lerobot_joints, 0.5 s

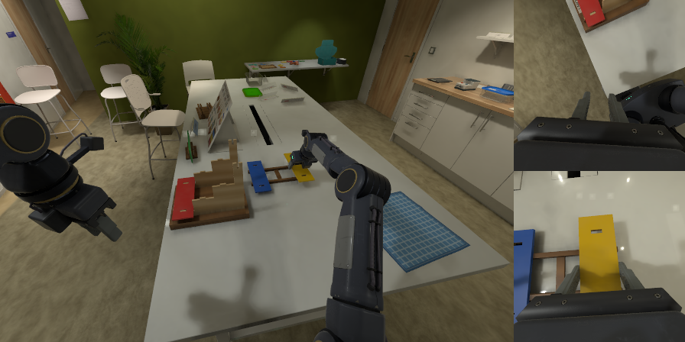R joints 27 53 12 42 -24 48 -8, 714 -492 47, 52 -9 -85, -17 -99 0, 69. L joints -18 5 10 87 -17 90 -11, 389 147 284, 11 -9 -99, -61 -79 0, 34. Torso joints 592. Base. Head -21 38. Camera 54 -33 619, 74 -29 -61, -36 -93 0
{"right_j1.pos": 26.7, "right_j2.pos": 52.8, "right_j3.pos": 12.1, "right_j4.pos": 42.1, "right_j5.pos": -24.4, "right_j6.pos": 48.0, "right_j7.pos": -8.3, "right_grip.pos": 63, "left_j1.pos": -18.4, "left_j2.pos": 4.6, "left_j3.pos": 9.7, "left_j4.pos": 86.7, "left_j5.pos": -16.8, "left_j6.pos": 90.0, "left_j7.pos": -10.8, "left_grip.pos": 31, "t1.pos": 591.6, "forward.pos": 0.0, "left.pos": 0.0, "turn_left.pos": 0.0, "pan.pos": -21.2, "tilt.pos": 37.5}

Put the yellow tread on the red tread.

{"right_j1.pos": 17.1, "right_j2.pos": 42.4, "right_j3.pos": 10.8, "right_j4.pos": 50.6, "right_j5.pos": -28.9, "right_j6.pos": 52.6, "right_j7.pos": 3.2, "right_grip.pos": 54, "left_j1.pos": -18.4, "left_j2.pos": 4.6, "left_j3.pos": 9.7, "left_j4.pos": 86.7, "left_j5.pos": -16.8, "left_j6.pos": 90.0, "left_j7.pos": -10.8, "left_grip.pos": 31, "t1.pos": 591.2, "forward.pos": 0.0, "left.pos": 0.0, "turn_left.pos": 0.0, "pan.pos": -21.1, "tilt.pos": 37.5}
